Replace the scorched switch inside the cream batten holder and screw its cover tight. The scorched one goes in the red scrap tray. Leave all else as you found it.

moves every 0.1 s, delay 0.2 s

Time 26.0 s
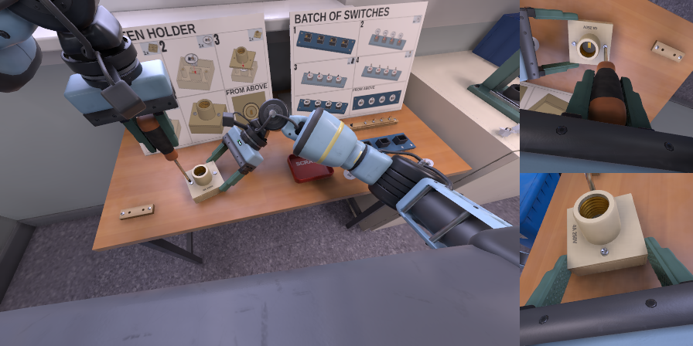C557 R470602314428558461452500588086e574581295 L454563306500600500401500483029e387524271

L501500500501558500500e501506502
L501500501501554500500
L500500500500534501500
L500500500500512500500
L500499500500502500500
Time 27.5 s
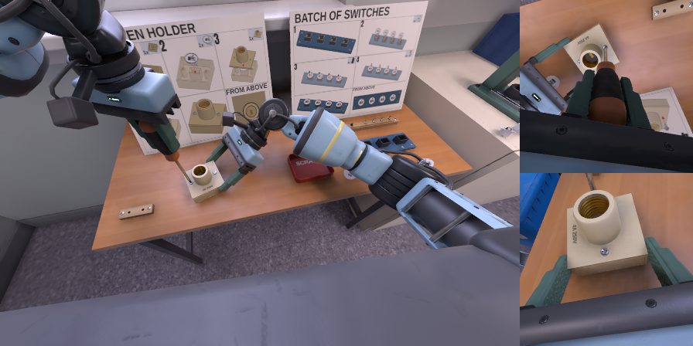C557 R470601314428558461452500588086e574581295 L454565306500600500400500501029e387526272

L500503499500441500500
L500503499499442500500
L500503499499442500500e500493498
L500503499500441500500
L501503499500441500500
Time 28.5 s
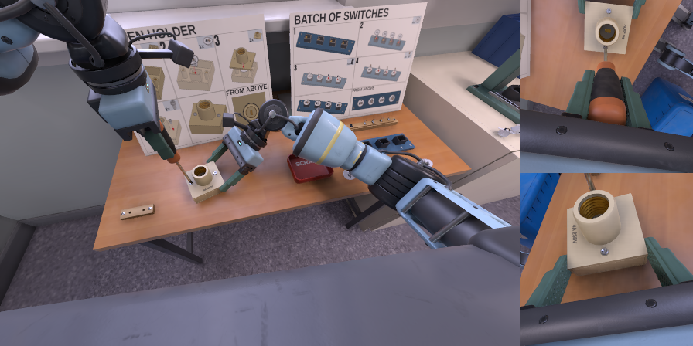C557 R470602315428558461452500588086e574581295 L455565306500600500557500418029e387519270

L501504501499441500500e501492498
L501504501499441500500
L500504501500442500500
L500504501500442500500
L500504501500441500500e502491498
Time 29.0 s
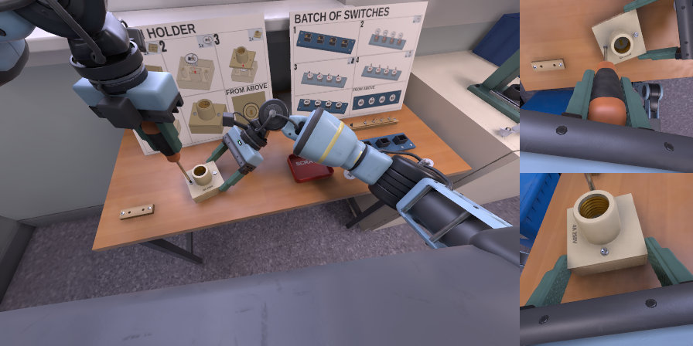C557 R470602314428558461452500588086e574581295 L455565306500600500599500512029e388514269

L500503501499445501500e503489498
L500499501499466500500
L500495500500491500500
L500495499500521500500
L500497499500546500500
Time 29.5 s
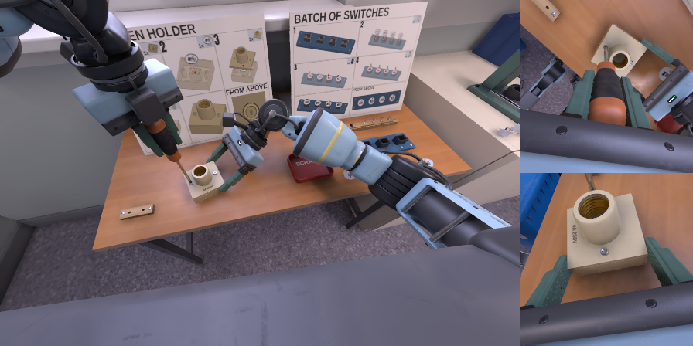C557 R470602314428558461452500588086e574581295 L455564306500600500567500574029e389510268

L500500500500556500500e498508502
L499500499501557500500
L499499499501558500500
L499499499500558500500e499507502
L500500499500558500500
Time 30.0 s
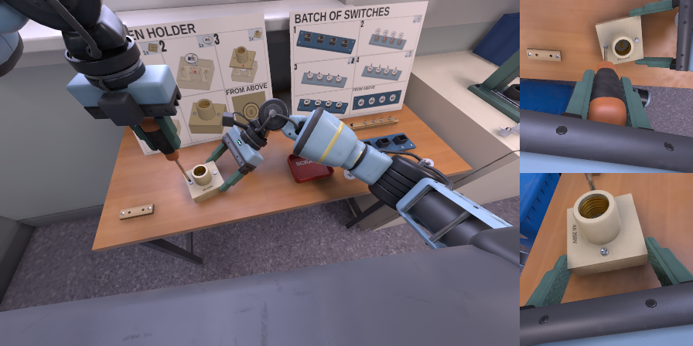C557 R470602314429558461452500588086e574581295 L455563306500600501599500486029e388515269

L499500499500558500500
L499500500500558500500
L499500501500558500500e498507501
L499500501501557500500
L499500500501557500500
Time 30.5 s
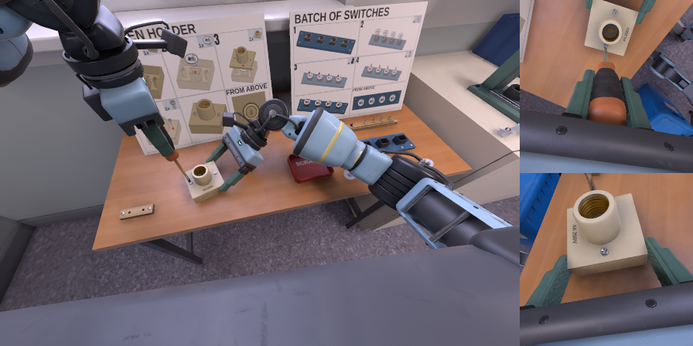C557 R470602314428558461452500588086e574581295 L455563306500600500533500406029e388519270

L499500500500558500500e500507502
L499500501500558500500
L500500501500558500500
L500500501500558500500e501507502
L500499502500558500500
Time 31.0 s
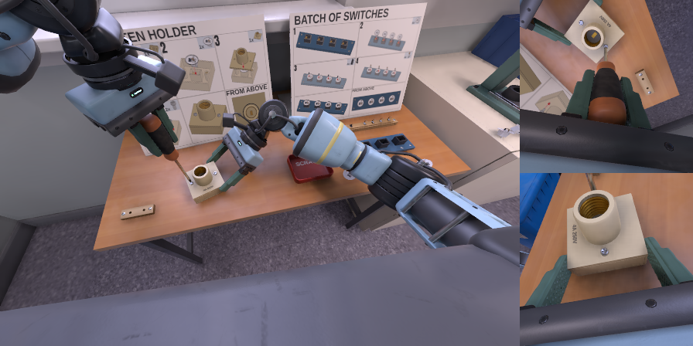C557 R470602315428558461452500588086e574581295 L454564306500600500432500427029e387524271

L500500501500558500500
L501500501500558500500e501505502
L501500501501558500500
L501499500501557500500
L501500500501554500500
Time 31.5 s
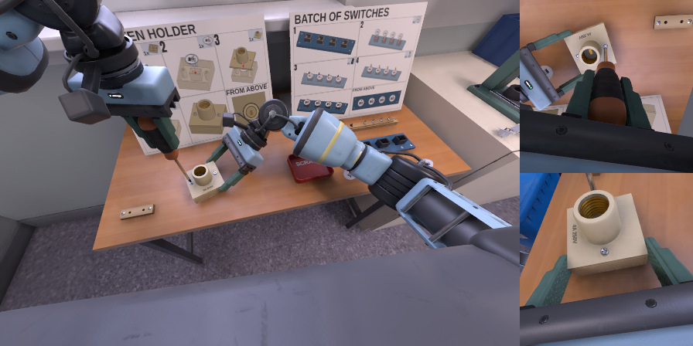C557 R470602314428558461452500588086e574581295 L454564307500600500404500527029e388527272

L501500500500534500500
L500500500500512501500e500498500
hold
L500499500500500500500
hold
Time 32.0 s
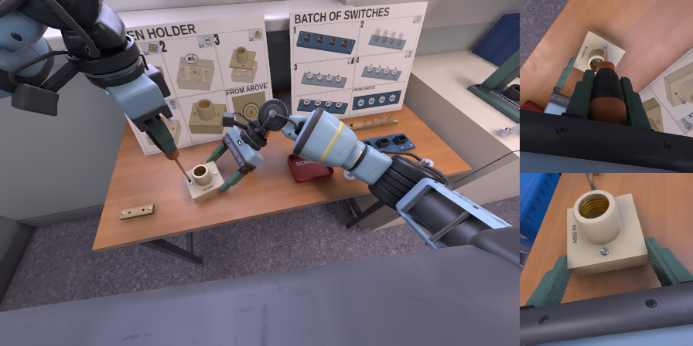C557 R470602314428558461452500588086e574581295 L455563307500600500429499571029e389528273

L500501500
L500505500
L500508499500496500500
L500505499500476500500
L499503500500454500500
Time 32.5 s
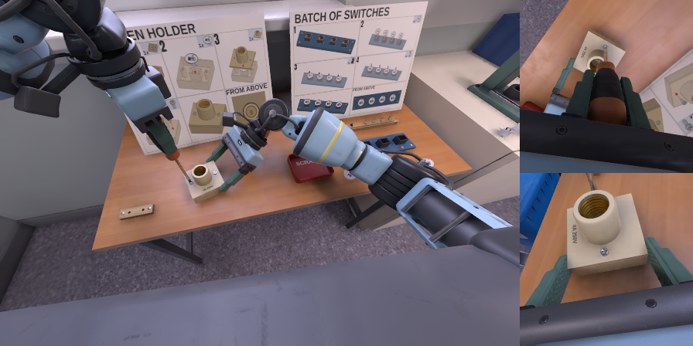C557 R470602314428558461452500588086e574581295 L455565306500600500428500569029e388529273

L499503500499444500500e497494497
L499503499499442500500
L500503499500441500500
L500503499500441500500
L500503499499441500500e498493498
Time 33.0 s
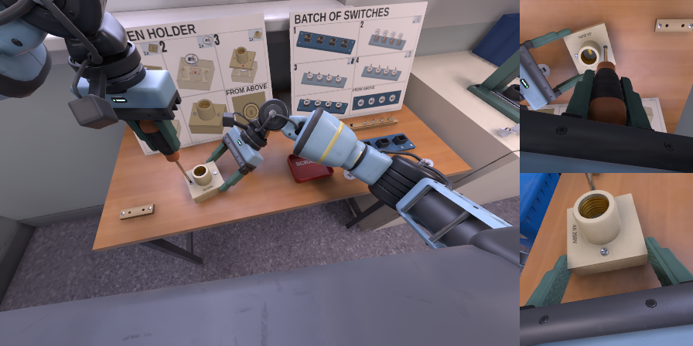C557 R470602314428558461452500588086e574581295 L454565306500600500402500479029e388527272

L500503499500442500500
L500503499500442500500
L500503499500442500500
L501503499500441500500e498493497
L501503499500441500500
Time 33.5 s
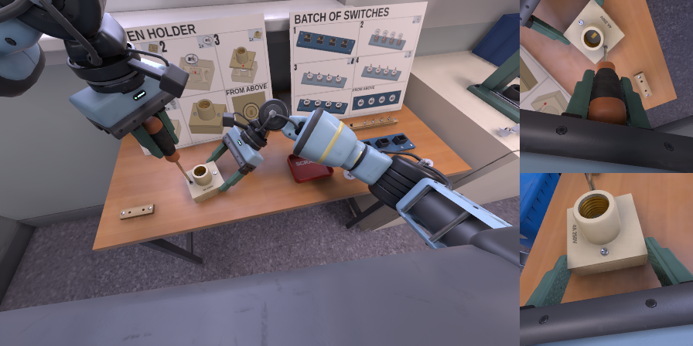C557 R470602314428558461452500588086e574581295 L455565306500600500473500404029e387523271

L501503500499441500500
L501503500499441500500e500492498
L501504500500441500500
L501504500500442500500
L501504500499442500500e502493499
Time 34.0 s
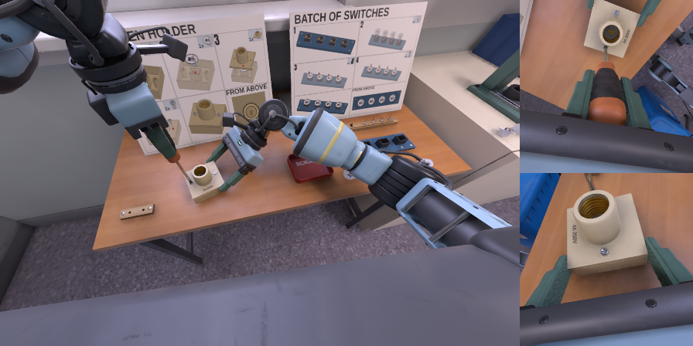C557 R470602314428558461452500588086e574581295 L455565306500600501573500432029e387519270

L501504501499441500500e502490498
L501504501499441500500
L501504501499441500500
L500504501500441500500
L500503500500446500500
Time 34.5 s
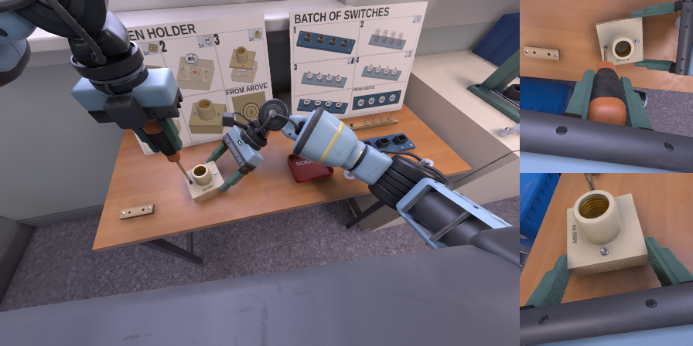C557 R470602314428558461452500588086e574581295 L456565306500600500594500533029e388514269

L500499500500466500500e500492497
L500495500499491500500
L500495500499521500500
L500498499500545500500
L500500499501556500500e498509502
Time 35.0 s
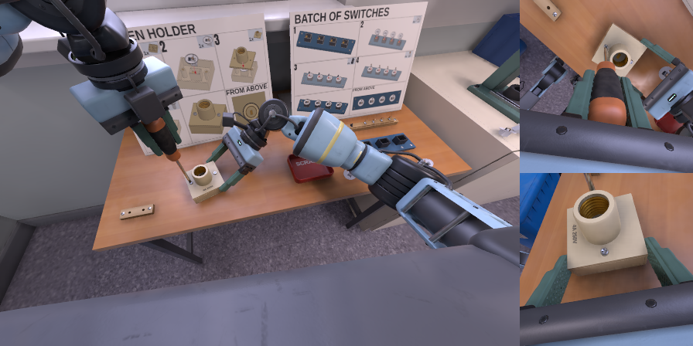C557 R470602314429558461452500588086e574581295 L456563306500600500576500565029e389512269

L499499499501558500500
L499499499500558500500e499508502
L499500499500557500500
L499500500500558500500e499508502
L499500500500558500500
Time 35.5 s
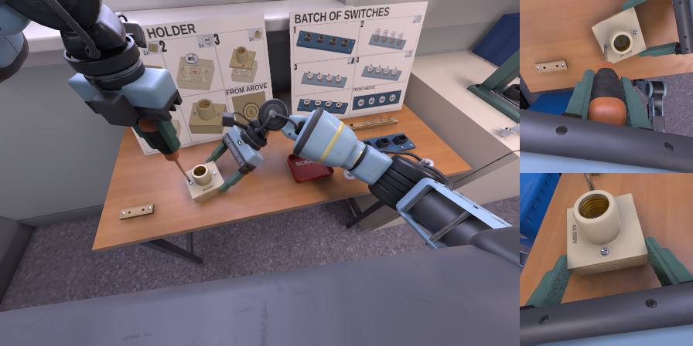C557 R470602314428558461452500588086e574581295 L455563305500600500594500465029e388517270

L499499500500558500500
L499500500500558500500e500507502
L499500500500558500500
L499500500500558499500
L499500501500558500500e499506501
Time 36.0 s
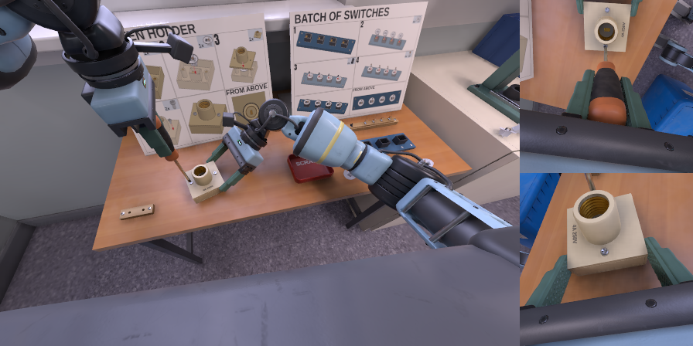C557 R470602314429558461452500588086e574581295 L455563305500600500523500403029e388521271

L499500501501557500500
L500499501501558500500
L500500501500558500500
L500500502500558500500e501505502
L501500502500558500500
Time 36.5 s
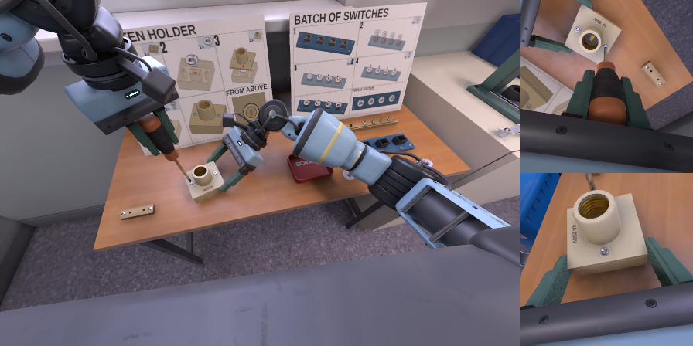C557 R470602314428558461452500588086e574581295 L454564306500600500418500443029e388527272

L501499501500558500500
L501500500501558500500e502504502
L501500500501558500500
L501499500501554500500
L500500501500534500500
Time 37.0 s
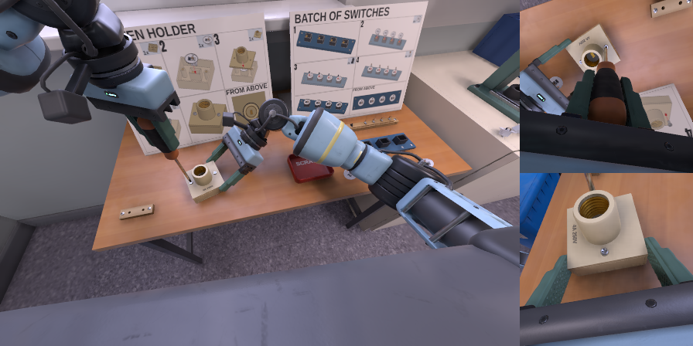C557 R470602314429558461452500588086e574581295 L455563306500600500411500547029e388529273

L500500500500512501500
L500500500
L500500500500500500500
hold
L500500500
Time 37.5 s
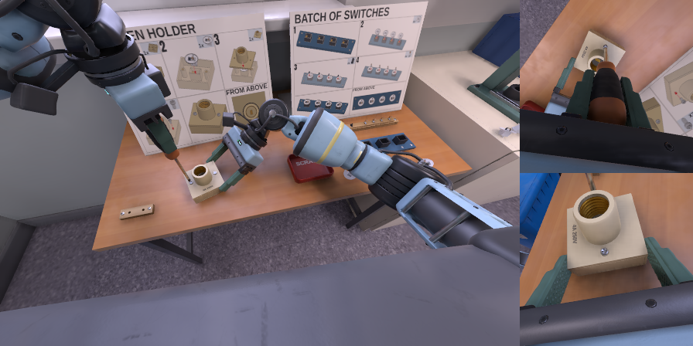C557 R470602314428558461452500588086e574581295 L455563307500600500430500571029e389530274

L500504500
L500507500500496500500e498497498
L500506500500476500500e496486495
L499503499500454500500e498486496
L499503499500444500500
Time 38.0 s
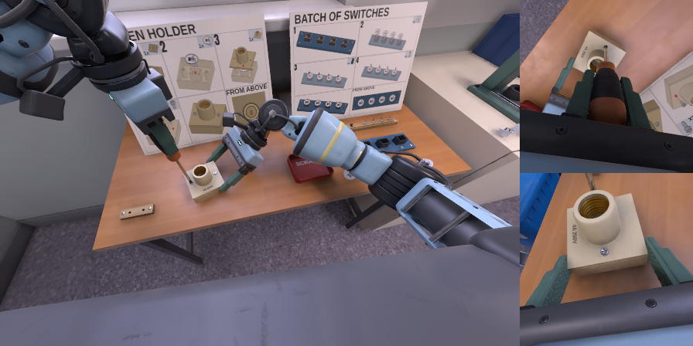C557 R470602315428558461452500588086e574581295 L455565307500600500420500560029e388528273

L499503499499442500500e498494499
L499503499499441500500
L500503499499441500500
L500503499499442500500e500493498
L500503498500442500500
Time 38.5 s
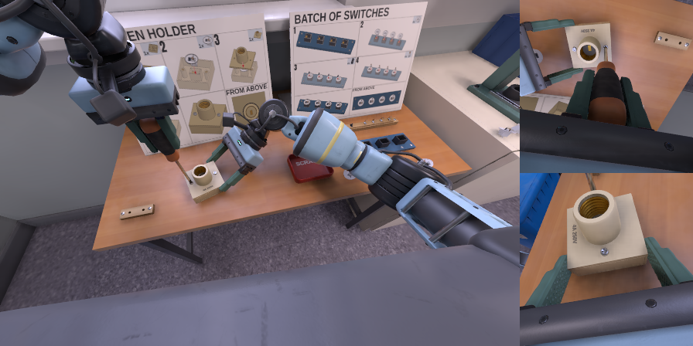C557 R470602314428558461452500588086e574581295 L454565306500600501405500468029e387524271

L500503498500441500500
L501503499499441499500e498494497
L501503499499441499500
L501503499500441500500
L501503499500442500500e502493499
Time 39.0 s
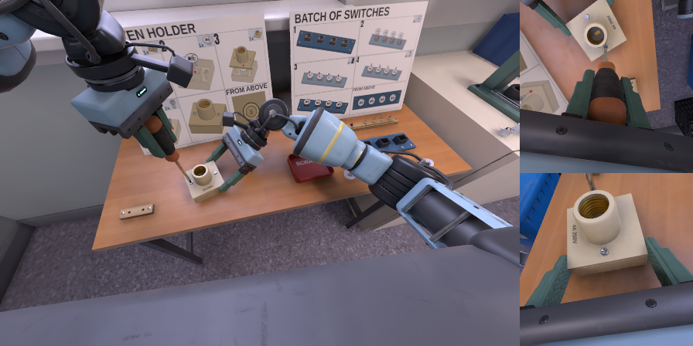C557 R470602314428558461452500588086e574581295 L455565306500600500495500400029e387519270

L501504500499442499500
L501504500499443499500
L502504500500445500500
L502504500500445500500
L501504501499443500500
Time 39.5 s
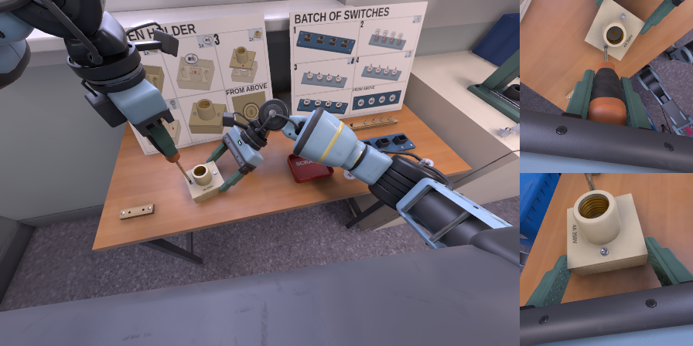C557 R470602314428558461452500588086e574581295 L455565305500600500579500439029e387516269

L501504501499442499500
L501504501500442500500e502491498
L501504501500442500500e501490497
L500504501500443500500e502492498
L500500501500461500500e501494498
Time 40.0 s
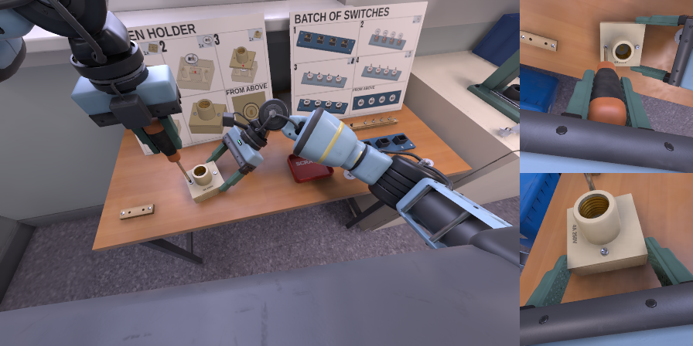C557 R470602314428558461452500588086e574581295 L456565306500600501587500549029e389511268

L500496500
L500495500500516500500
L500496499500542500500
L500499499500555500500e497509502
L500500499500557500500
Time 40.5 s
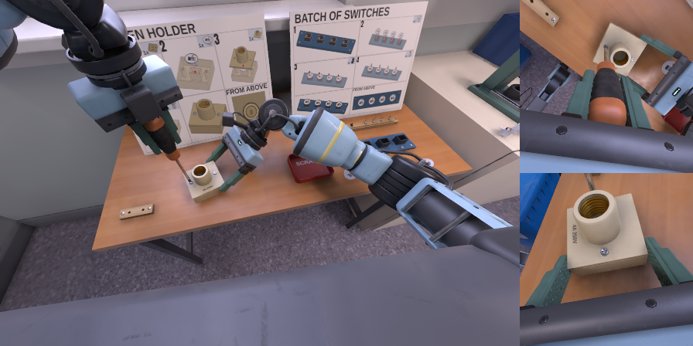C557 R470602314429558461452500588086e574581295 L456563306500600501580500560029e389510268

L499500499500556500500e499507502
L499500499500554500500
L499499499500554500500e499502500
L499500500500556500500
L499500500500557500500e499505501
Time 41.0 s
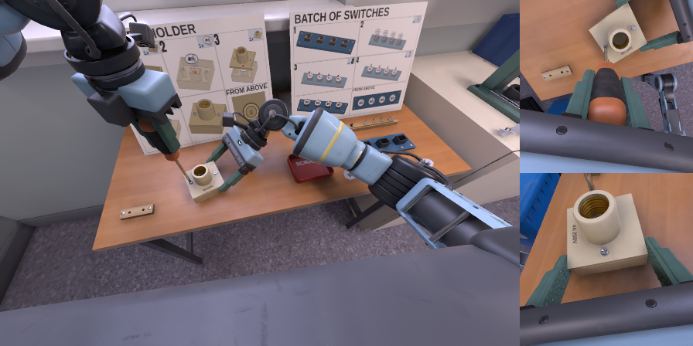C557 R470602314429558461452500588086e574581295 L455563305500600500588500453029e388515269

L499500500500558500500
L499499500501558499500
L499500500500558499500e499509502
L499500501500558500500
L500500501501558500500
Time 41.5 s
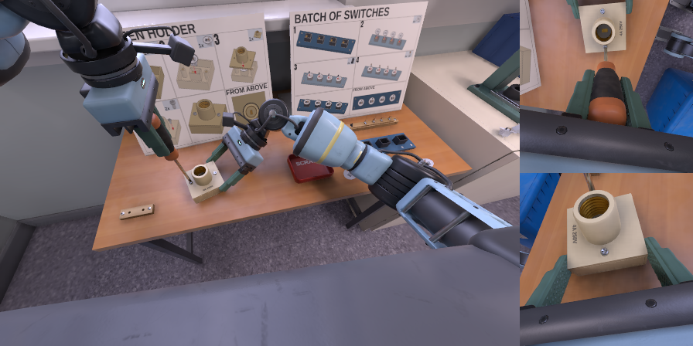C557 R470602314429558461452500588086e574581295 L455563305500600500499500400029e387519270

L499500501501558500500e501506502
L499500501500558500500
L500499501500558500500
L500500501500558501500e502505503
L501500501501558501500
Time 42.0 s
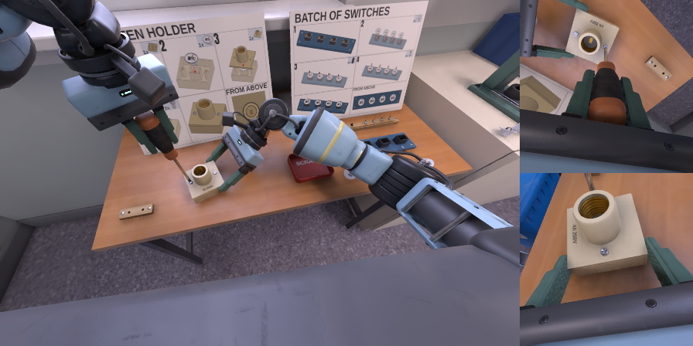C557 R470601314428558461452500588086e574581295 L454563306501600500416501445029e387522271

L501500501501558500500
L501500501500558500500e502507503
L501500501500558500500
L501499500500543500500
L500500500500519500500
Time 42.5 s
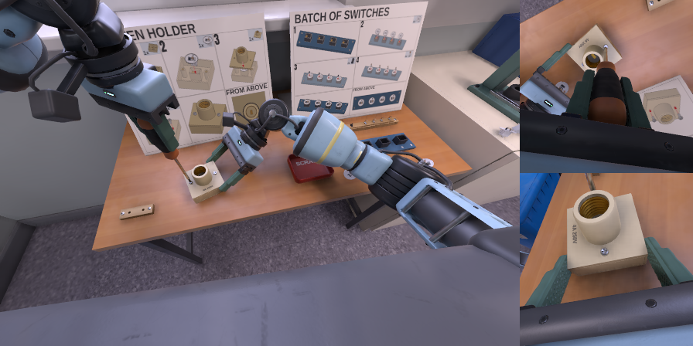C557 R470602314428558461452500588086e574581295 L455563306500600500413500548029e388526272

hold
L500500500500501500500
hold
hold
L500502500
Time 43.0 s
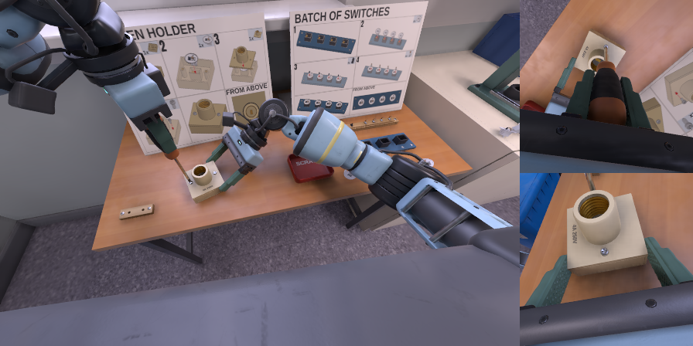C557 R470602314428558461452500588086e574581295 L455563306500600500430500571029e389528273

L499506500
L499507500500485500500e498498498
L499504500500462500500
L499503500500447500500
L499503500500443500500
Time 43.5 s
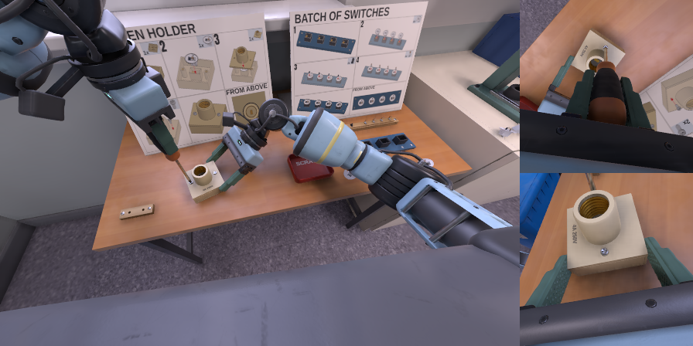C557 R470602314428558461452500588086e574581295 L455565307500600500419500559029e388528273

L499503500500442500500e499493498
L499503499500442500500
L500503499500443500500
L500503499500442500500
L500503499499442500500e500493498
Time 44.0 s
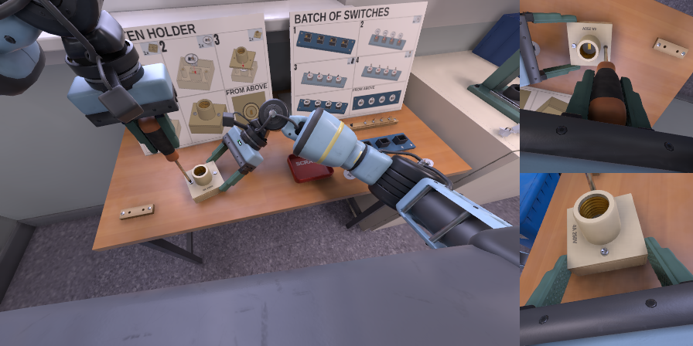C557 R470602314428558461452500588086e574581295 L454565306500600500414501449029e387525271

L500503499499442500500
L500503499500443500500
L500503499500443500500e501491498
L500503500499442500500
L501503500499442500500
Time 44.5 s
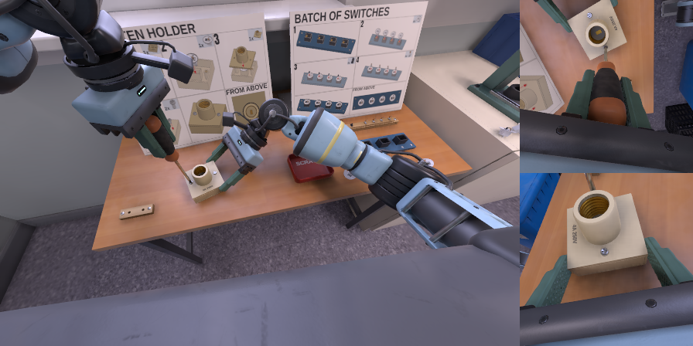C557 R470602314428558461452500588086e574581295 L454564306500600501493501400029e387522270

L501503500500442501500
L501503500500442501500e501491498
L501503500499442500500
L501503500499442500500
L501503500500442500500e502491498
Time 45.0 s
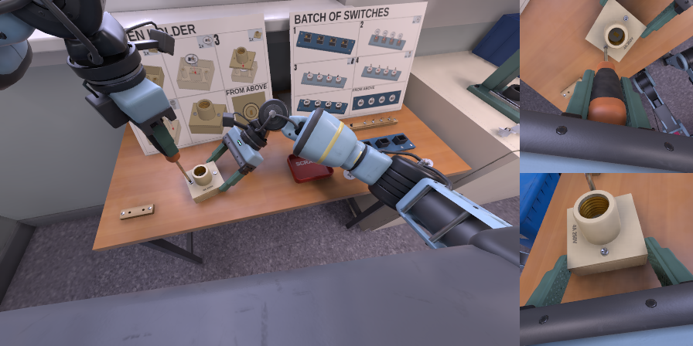C557 R470602314428558461452500588086e574581295 L455564306500600500590500456029e387516269

L500504501500442500500
L500504501499443500500
L500504501499443500500e502491498
L500504501499442500500e503490498
L500504501499442500500e502490497
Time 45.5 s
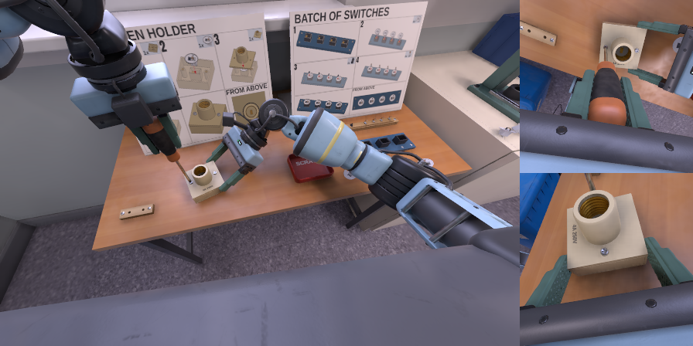C557 R470602314428558461452500588086e574581295 L455564306500600500588499548029e388513268

L500504501499442501500
L500504501499443501500
L499504500500457500500
L499504500500480500500
hold
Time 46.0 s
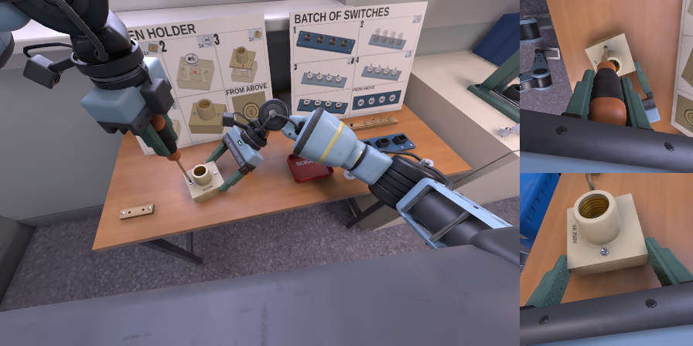C557 R470602314428558461452500588086e574581295 L455564307500600501497499600029e389506267

hold
L500503500
L500499500
L501494500500504500500
L501489500500524500500
L501487499500545500500e500501501
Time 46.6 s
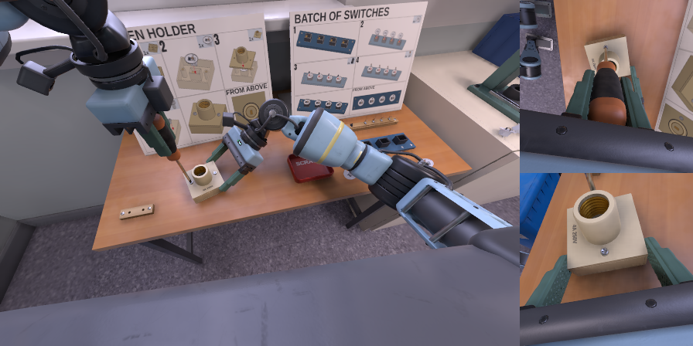C557 R470602314428558461452500588086e574581295 L455564306500600500493500600029e390506266

L500488499500554500500e500502501
L500488500501555500500e499504501
L500488500501556500500e499506502
L500488499500556500500e500505503
L501490500500556500500e501506504
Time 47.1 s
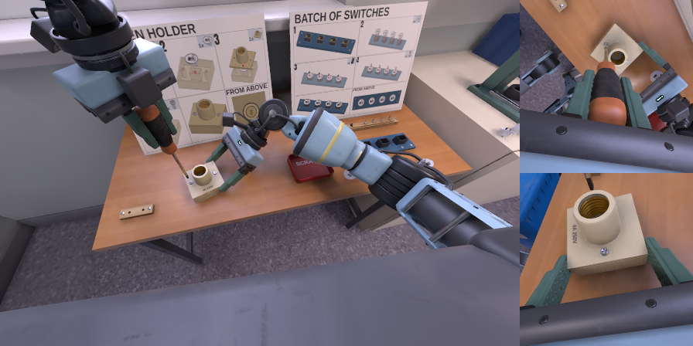C557 R470602314428558461452500588086e574581295 L456557306500600501572499570029e390508267

L503492502500556500500e503507506
L506495503500556500500e505507507
L508496504501556500500e507506508
L509498505501556500500e509508510
L511499507500556500500e510509511
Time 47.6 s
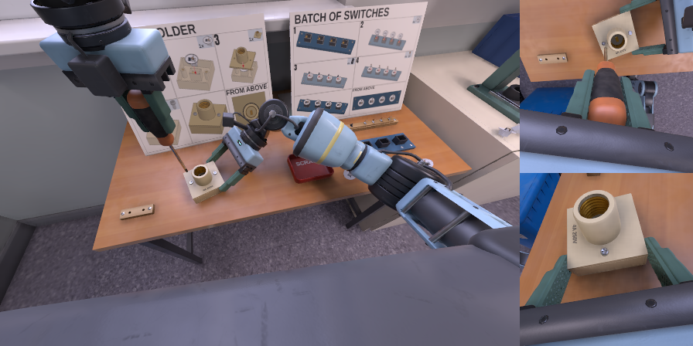C557 R470602314428558461452500588086e574581295 L457553307500600500596500472029e392511271

L512501507500557500500e512510512
L512500507500557500500e511508510
L511500507500556500500e512507510
L511500507500556500500e513507510
L510501507501556499500e510507508
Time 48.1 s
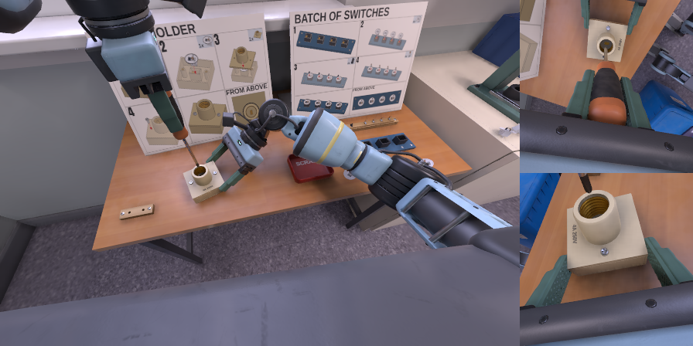C557 R470602314428558461452500588086e574581295 L463553310500600500532500405029e397515275

L509503506501556499500
L507504504501556500500
L505507503500556501500
L503511503500557500500
L501515502500557500500e499512502
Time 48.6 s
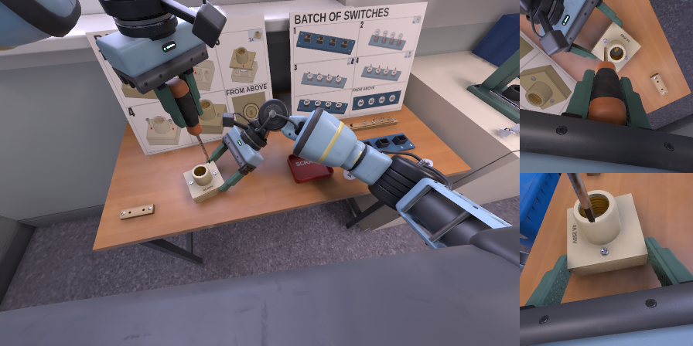C557 R470602314428558461452500588086e574581295 L468555314500600501426500432029e402522281

L500515500501556500500
L501513500501556500500
L501511500500556500500
L501508500500552500500
L500504500500533500500
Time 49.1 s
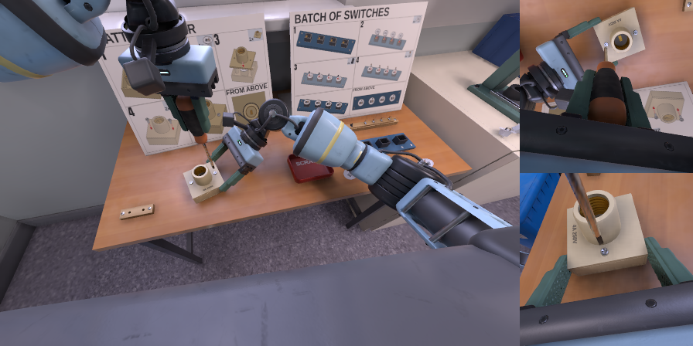C557 R470602314428558461452500588086e574581295 L469561315500600501402500521029e402527282

L500501500500512500500
hold
hold
L500505500e499496499
L500510499500496500500e496492497
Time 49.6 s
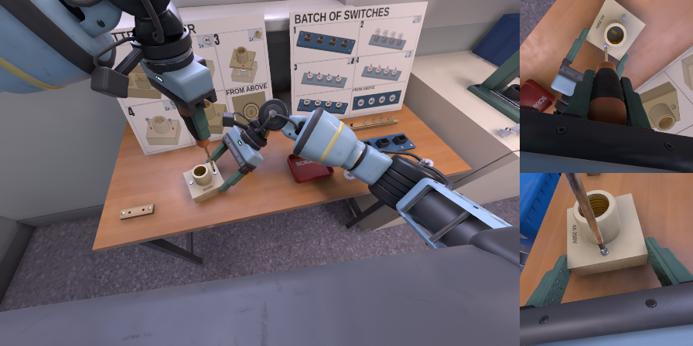C557 R470602314428558461452500588086e574581295 L469563315500600500425500566029e403530282

L499508499500476500500e497489497
L499505499500454500500
L499505500499444500500
L499505500499442500500
L499505499499442500500e499496499
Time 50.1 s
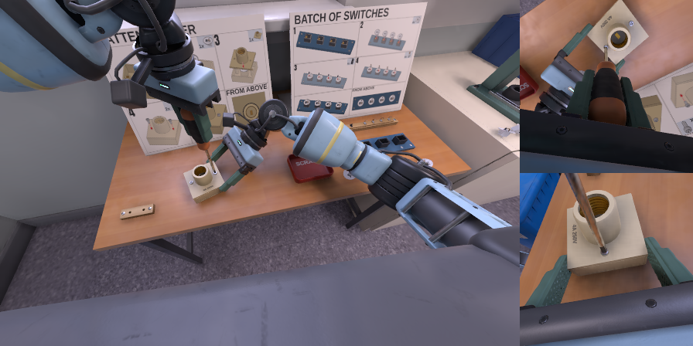C557 R470602315429558461452500588086e574581295 L469565314500600501407500536029e401526281

L500505499500441500500e498494498
L500504499500441500500e498495498
L500504499499442500500e499495498
L500504499499441500500
L501504499500441500500
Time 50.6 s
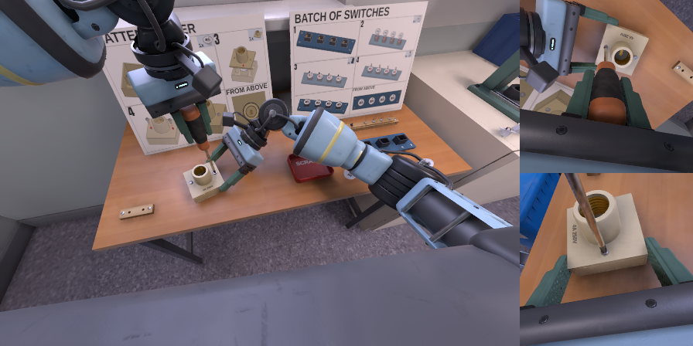C557 R470602314429558461452500588086e574581295 L468565314500600500424500435029e401523280

L501504499500442500500
L501504500500442500500e499494498
L501504500499442500500e500492498
L501504500500442500500e500493498
L501504500500441500500e499495498
